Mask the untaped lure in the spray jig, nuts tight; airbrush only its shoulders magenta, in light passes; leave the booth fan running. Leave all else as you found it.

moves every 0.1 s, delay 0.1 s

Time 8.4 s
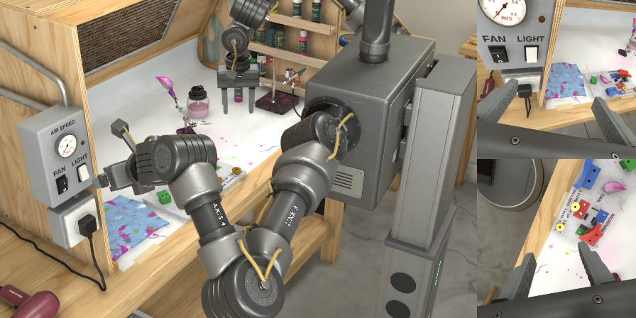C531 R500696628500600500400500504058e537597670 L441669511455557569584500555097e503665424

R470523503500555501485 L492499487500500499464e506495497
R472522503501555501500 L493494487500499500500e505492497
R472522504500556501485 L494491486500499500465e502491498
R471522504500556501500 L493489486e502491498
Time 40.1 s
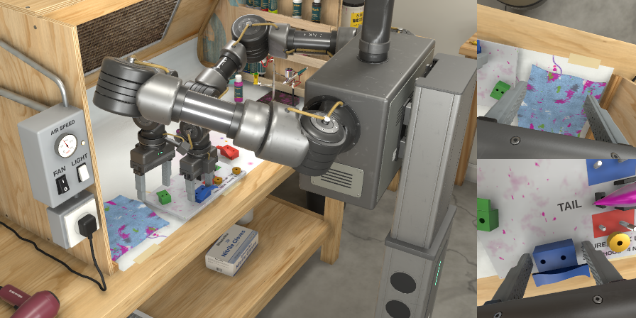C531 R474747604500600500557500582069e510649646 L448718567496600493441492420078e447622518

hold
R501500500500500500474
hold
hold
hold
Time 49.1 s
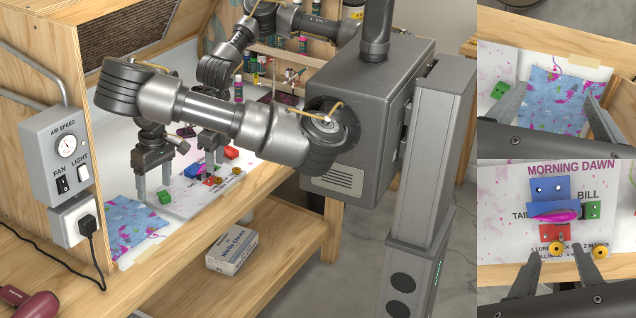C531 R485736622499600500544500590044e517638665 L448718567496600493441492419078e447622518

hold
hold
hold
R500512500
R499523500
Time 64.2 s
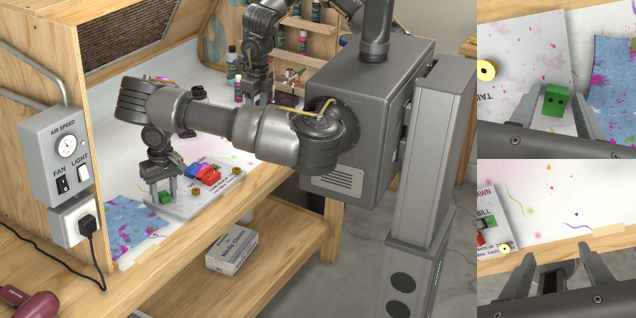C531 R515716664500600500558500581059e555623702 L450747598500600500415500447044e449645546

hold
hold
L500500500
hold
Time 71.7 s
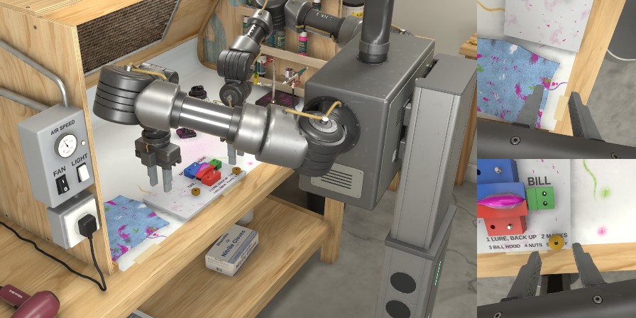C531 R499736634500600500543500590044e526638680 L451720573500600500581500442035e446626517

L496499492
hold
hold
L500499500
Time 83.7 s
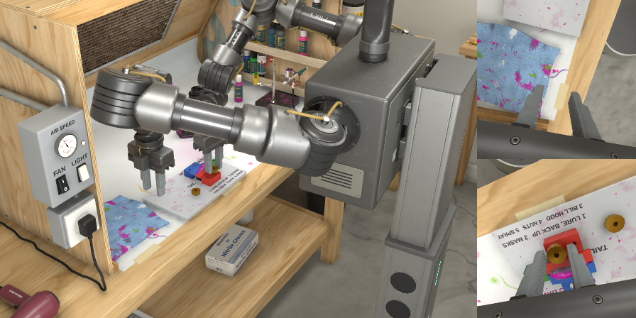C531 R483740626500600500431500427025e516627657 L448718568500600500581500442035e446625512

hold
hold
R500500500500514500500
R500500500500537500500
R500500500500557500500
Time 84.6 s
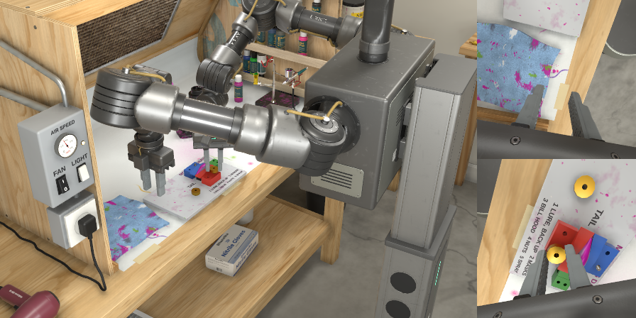C531 R483740626500600500400500506025e517634662 L448718568500600500581500442035e446625512

R500500500500565500500e502513509
R500500500500564500500
R500500500500565500500
R500500500500565501500
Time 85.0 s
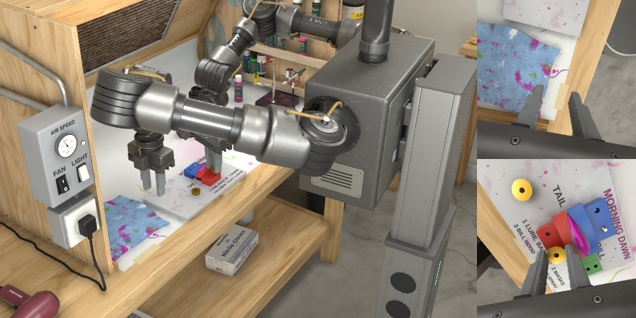C531 R483740626500600500443500582025e517640666 L448718568500600500581500442035e446625512

R500500500500565501500
R500500500500564500500e501511505
R500500500500565500500e500501501
R500500500500566500500
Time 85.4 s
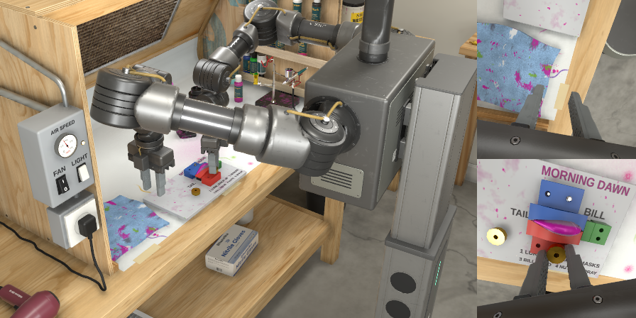C531 R483740626500600500538500592025e518646668 L448718568500600500581500442035e446625512

R500500500500566500500e500500501
R500500500500565500500e500501500
R500500500500565500500e500497501
R500500500500565500500e500500501
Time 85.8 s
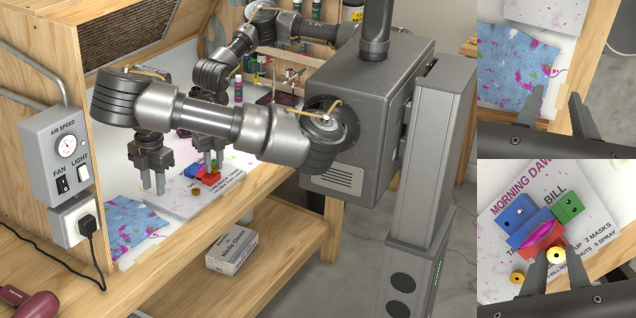C531 R483740626500600500593500537025e518646668 L448718568500600500581500442035e446625512

R500500500500565500500e500499500
R500500500500565500500e500500500
R500500500500564500500e500499500
R500500500500565500500e500499501
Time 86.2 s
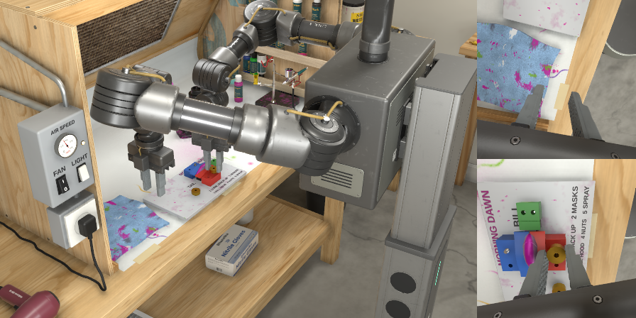C531 R483740626500600500587500451025e518646668 L448719568500600500581500442035e446625512

R500500500500565500500e500500501
R500500500500551500500e500498500
R500500500500527500500
hold
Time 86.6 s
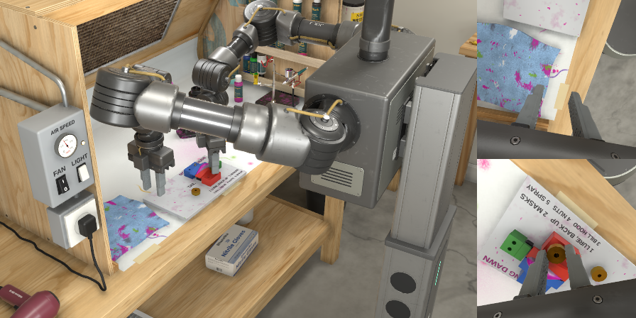C531 R483740626500600500522500402025e518646668 L448718568500600500581500442035e446625512

hold
hold
R500500500500500500510
R500500500500500500506
hold
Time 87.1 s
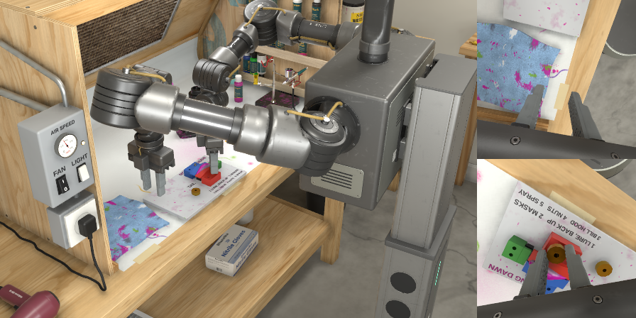C531 R483740626500600500514500401025e518645668 L448718568500600500581500442035e446625512

hold
R501500500500496500500
R501499500500475500500
R500498500500452501500e499487496
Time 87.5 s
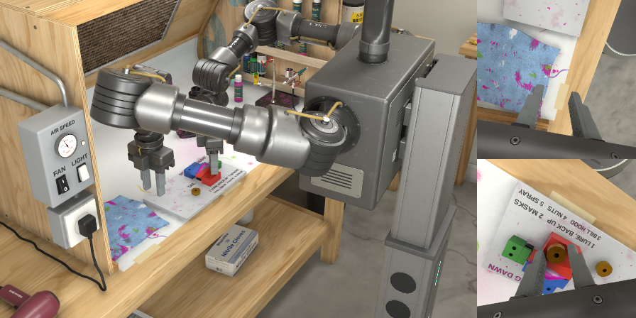C531 R483740626500600500516500401031e518645668 L448718568500600500581500442035e446625512

R500495500500438501500
R500492500500435500500e499478493
R500493500500435500500e499479492
R500497500500435500500e499481491
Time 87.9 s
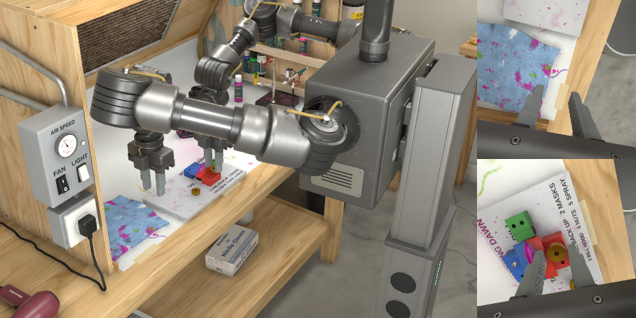C531 R483739626500600500579500438031e518639667 L448718568500600500581500442035e446625512

R501500500500435500500
R501500500501436500500
R500499500500435501500
R500500500500435500500e499485490
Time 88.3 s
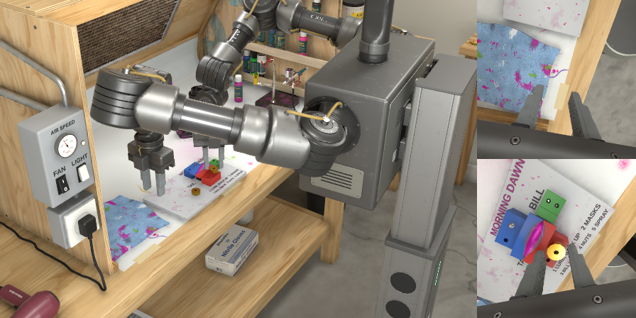C531 R483738626500600500597500523031e517633663 L448718568500600500581500442035e446625512

R500500500500435500500e499491493
R500500500500435500500e499496496
R500500500500436500500e500500500
R500500501500435500500e500501501
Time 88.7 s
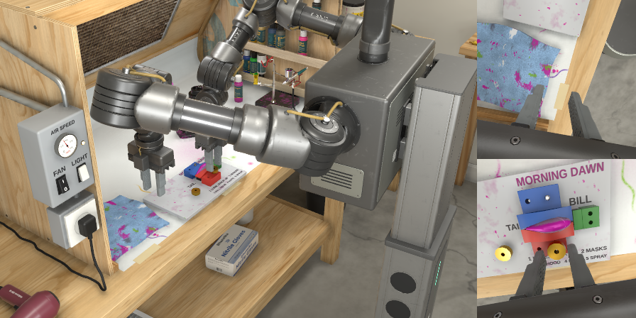C531 R483738626500600500543500590031e517629660 L448718568500600500581500442035e446625512

R500500500500435500500e500500500
R500499500500435501500e501501503
R500499500500434501500
R500500501500435500500e500501501
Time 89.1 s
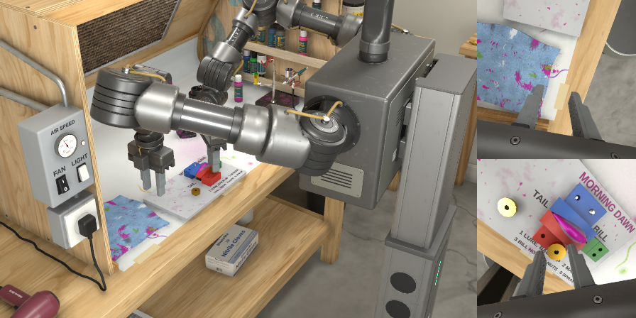C531 R483738626500600500457500590031e517629660 L448718568500600500581500442035e446625512

R500500500500434500500
R500501499500435500500e500501501
R500500500501434500500e500500500
R500500500500436500500e500502501
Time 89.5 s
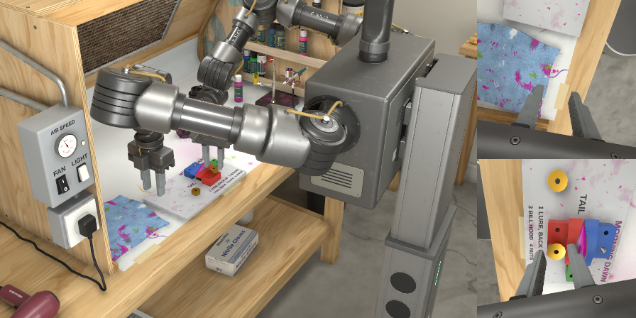C531 R483738626500600500401500510031e517629660 L448718568500600500581500442035e446625512

R500503501500436500500
R500507501500439500500
R501506499500460500500
R500502499500483500485
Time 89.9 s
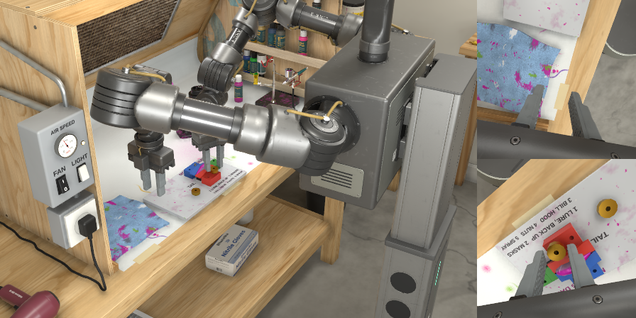C531 R483739626500600500421500438031e516628658 L448718568500600500581500442035e446625512

R500500500
hold
hold
hold
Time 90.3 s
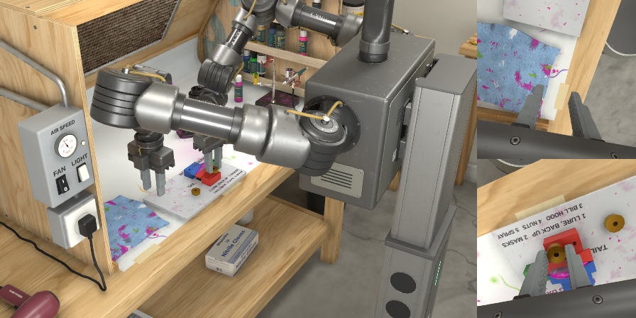C531 R483740626500600500431500427024e516627658 L448718568500600500581500442035e446625512

hold
R500500500500505500500
R500500500500525500500
R500500500500548500500
R500500500500562500500
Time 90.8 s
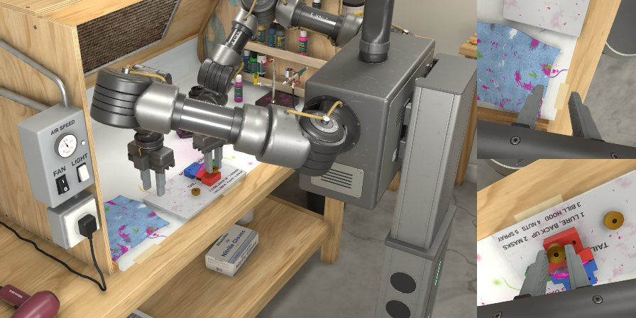C531 R483740626500600500423500436024e516628658 L448718568500600500581500442035e446625512

R500500500500564500500
R500500500500565500500
R500500500500565500500
R500500499500565501500e502513509
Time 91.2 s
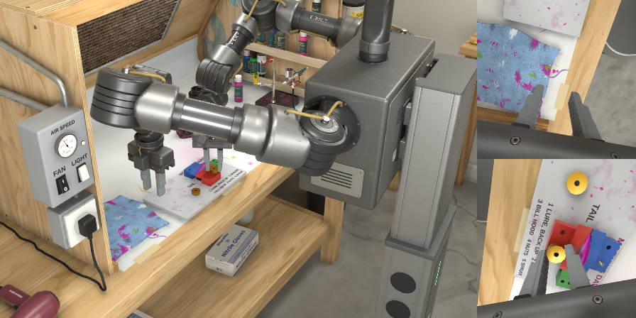C531 R483740626500600500402500517024e517634663 L448718568500600500581500442035e446625512

R500500499500565501490
R500500499500565501500
R499500500500565501500
R499500500499564501500
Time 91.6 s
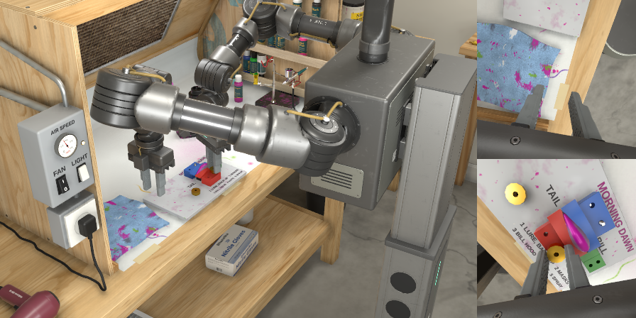C531 R483740626500600500453500588023e517640666 L448718568500600500581500442035e446625512

R499500500500565501500e502514507
R499500500500565500500e501507504
R499500500500565500500e500502501
R499500500500565500500e500502501
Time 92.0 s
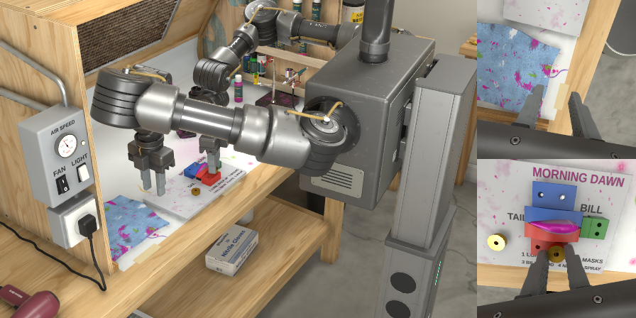C531 R483740626500600500539500592023e518646668 L448718568500600500581500442035e446625512

R499500501500565500500e500499500
R500501501500565500500e500500500
R500501501500566500500e500497500
R500501501500565500500
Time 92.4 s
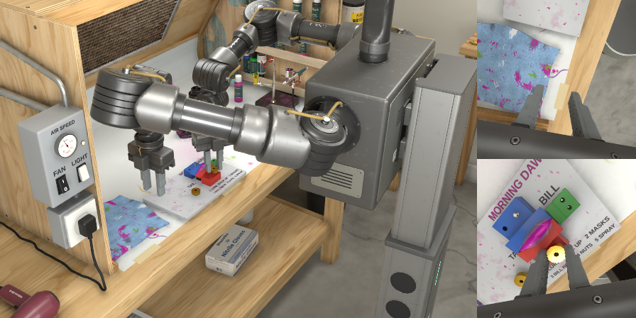C531 R483740626500600500596500527023e518646668 L448718568500600500581500442035e446625512

R500501501500564500500e500498500
R500501501500564500500
R501501501500564500500e500497499
R501501501500565500500
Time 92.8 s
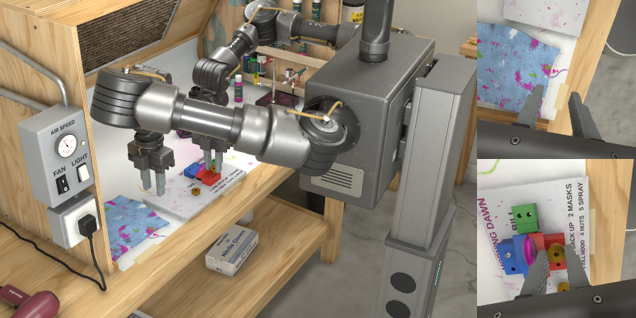C531 R483740626500600500581500442023e518646668 L448718568500600500581500442035e446625512

R501501501500561500500e500497500
R501501500500540500500
R501501500500517500500
R501501500500503500500
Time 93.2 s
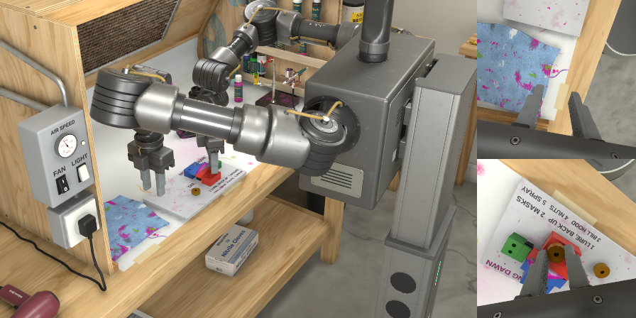C531 R483740626500600500517500401023e518646668 L448718568500600500581500442035e446625512

hold
hold
R501501500500499500510
R501501500500499500507
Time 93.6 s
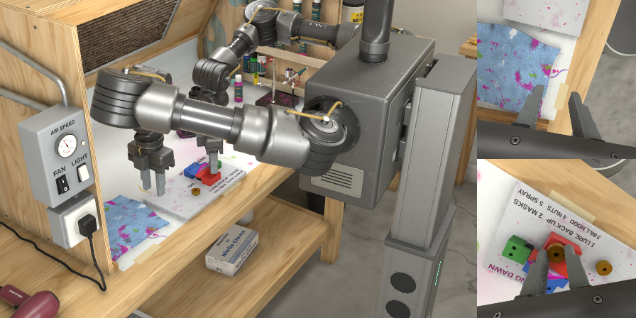C531 R483740626500600500513500401023e518646669 L448718568500600500581500442035e446625512

hold
hold
R500499500500487500500e499492497
R500499500500463500500
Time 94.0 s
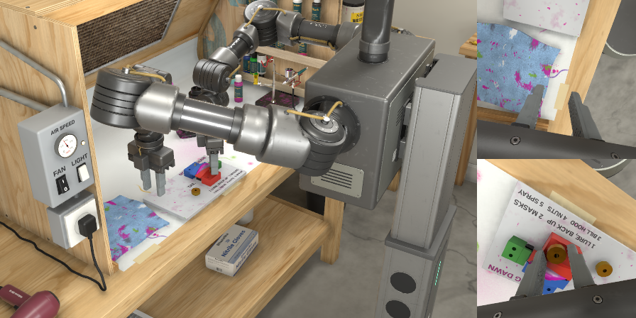C531 R483741626500600499515500401030e518645668 L448718568500600500581500442035e446625512

R500496500501443500500
R501493500500436500500
R500492500500435500500e499478492
R500495500500435500500
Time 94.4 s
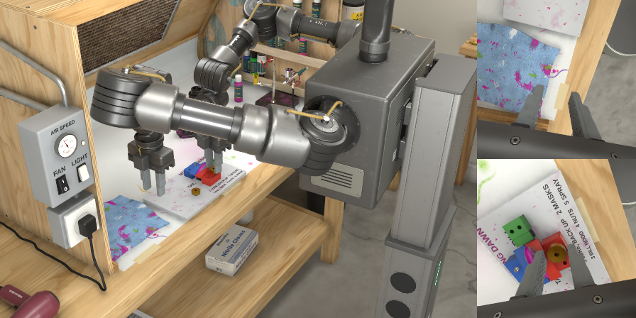C531 R483739626500600500571500430030e518640667 L448718568500600500581500442035e446625512

R500498500500435500500
R500500500500435500500
R500500500500436500500e499484490
R500499500500435501500
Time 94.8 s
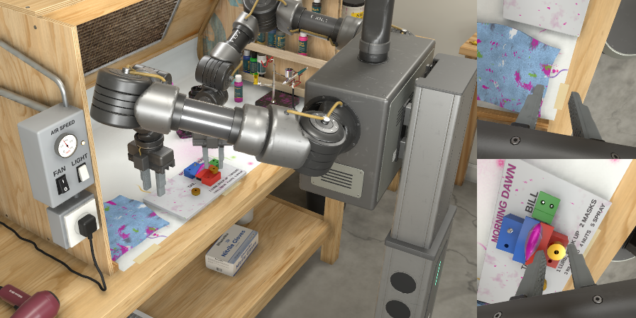C531 R483738626500600500599500511030e517634664 L448718568500600500581500442035e446625512

R501499500500435501500
R501500500500435500500e499495495
R500500500500435500500e500501501
R500501500500436500500
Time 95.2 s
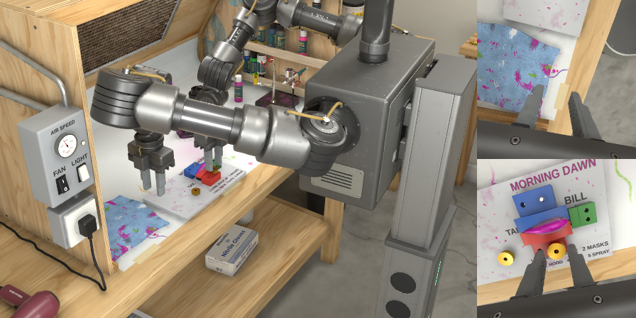C531 R483738626500600500552500585030e517628660 L448718568500600500581500442035e446625512

R500500501500435500500e500501501
R500499500501434500500e500501501
R500500499500435500500e500503502
R500500500500435501500e500500500
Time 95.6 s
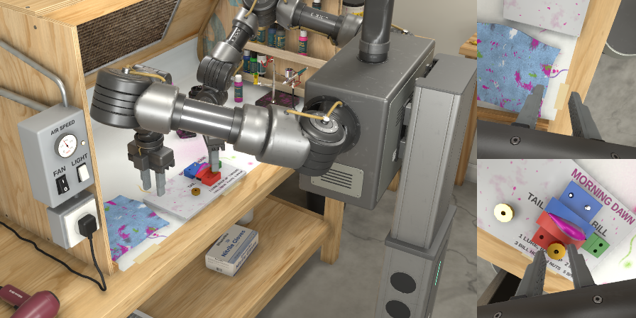C531 R483738626500600500467500594030e517629661 L448718568500600500581500442035e446625512

R500500500500436500500e500498499
R500499501500435500500e500500500
R500500500500435500500
R500500500500435500500e500500500
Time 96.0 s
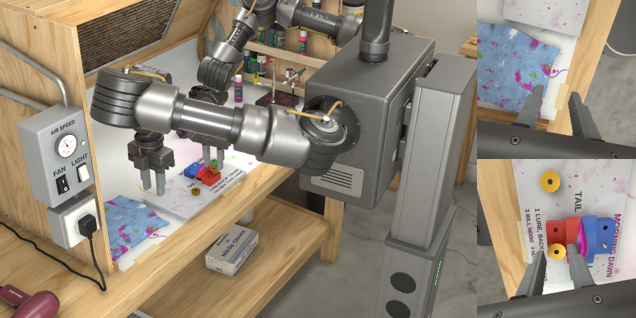C531 R483738626500600500406500533030e517629660 L448718568500600500581500442035e446625512

R500502500500435500500
R500506500500435500500
R500507500500448500500
R501504499500473500500
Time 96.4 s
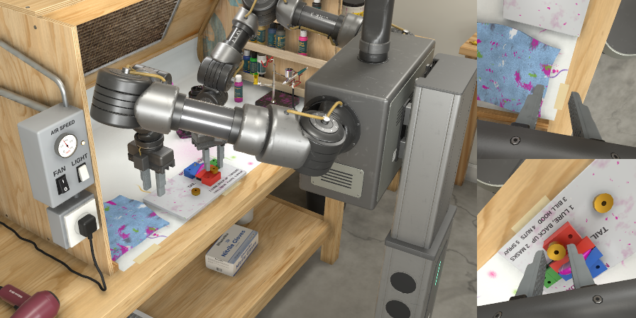C531 R483740626500600500422500438030e516627658 L448718568500600500581500442035e446625512

R500501500500492500485
R500500501500499500500
hold
hold
